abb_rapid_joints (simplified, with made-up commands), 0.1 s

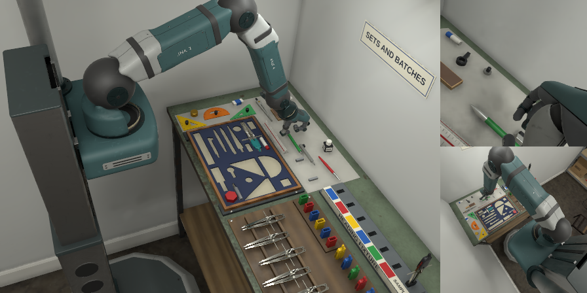R joints -8 67 91 -13 9, 651 100 863, -5 8 -100, 100 2 -5, 14, tips 17 26 107, 17 67 108, 6 43 74. Torso joints 808. Base. Camera -33 -840 1893, 29 66 -70, 93 -38 3
MoveAbsJ [-7.7,66.9,91.4,-12.9,8.5], v10, fine, tool0;
g_MoveTo 14.0;
Set_thumb [16.7,26.2,106.7];
Set_index [17.2,67.0,108.1];
Set_middle [5.9,43.3,73.9];
Set_torso [807.5];
Set_base [0.0,0.0,0.0];

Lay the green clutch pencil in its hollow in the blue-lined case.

MoveAbsJ [-7.6,69.9,89.8,-16.7,10.2], v200, fine, tool0;
g_MoveTo 9.6;
Set_thumb [17.3,29.2,106.6];
Set_index [17.9,64.5,108.0];
Set_middle [5.8,43.5,73.5];
Set_base [-0.1,0.0,0.0];
